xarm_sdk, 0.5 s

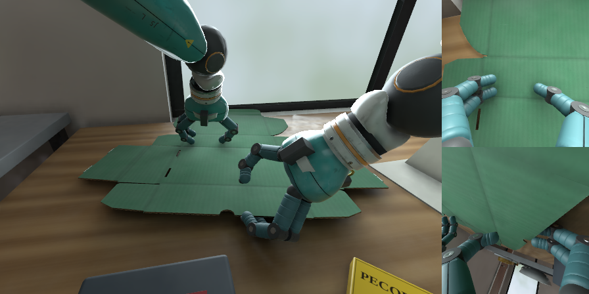R 419 -76 26, 29 62 -73, -93 1 -36, 49, tips 0 -33 130, 12 33 131, -12 32 131. L 651 -35 15, 46 -1 -89, -18 -98 -8, 58, tips 0 38 137, 12 -38 138, -12 -38 139. Base. Head -7 29. Camera 195 -12 247, 87 -11 -49, -13 -99 0
right.set_servo_cartesian([418.6, -76.4, 26.2, -153.6, 35.3, -74.9])
right.set_gripper_position(327)
right.move_thumb(0.0, -33.4, 129.8)
right.move_index(11.5, 32.5, 130.7)
right.move_middle(-11.5, 31.9, 130.7)
left.set_servo_cartesian([651.4, -34.7, 15.3, -175.1, -27.0, -12.5])
left.set_gripper_position(393)
left.move_thumb(0.0, 37.7, 136.6)
left.move_index(11.5, -37.7, 138.5)
left.move_middle(-11.5, -37.6, 138.8)
base.move(0.0, 0.0, 0.0)
head.move(-7.2, 29.4)

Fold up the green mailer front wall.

right.set_servo_cartesian([420.5, -73.4, 30.0, -153.8, 1.9, -71.7])
right.set_gripper_position(318)
right.move_thumb(0.0, -33.0, 130.0)
right.move_index(11.5, 32.3, 130.5)
right.move_middle(-11.5, 30.3, 130.4)
left.set_servo_cartesian([650.4, -32.5, -1.4, -174.6, -26.4, -12.6])
left.set_gripper_position(437)
left.move_thumb(0.0, 43.8, 140.1)
left.move_index(11.5, -37.8, 138.4)
left.move_middle(-11.5, -38.2, 140.2)
